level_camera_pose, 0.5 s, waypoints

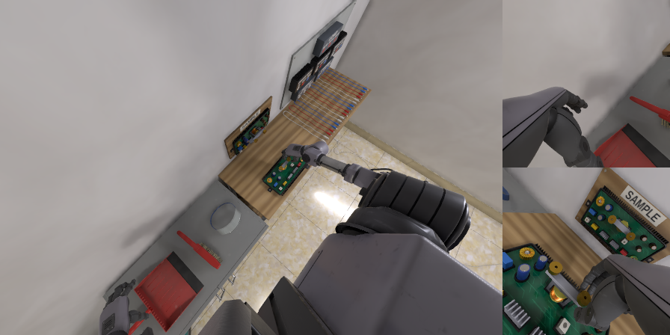R 222 906 405, 1 100 1, -87 1 50, 30, tips 15 24 124, 22 69 126, 5 69 125, -11 40 66, -27 37 59. L -385 691 -213, -9 100 -1, 63 4 -78, 96, tips 15 12 123, 26 -105 124, 5 -106 125, -16 -106 122, -40 -102 103. Base. Camera 1805, 0 93 36, 100 0 0
R556726351501600501413501550030t500500500i500500500m500500500r500500500l500500500 L404673197491600499563504422096t500500500i500500500m500500500r500500500l500500500 B500500500

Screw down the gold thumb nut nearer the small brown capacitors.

R556726351501600500408501461030i500499500r500500499
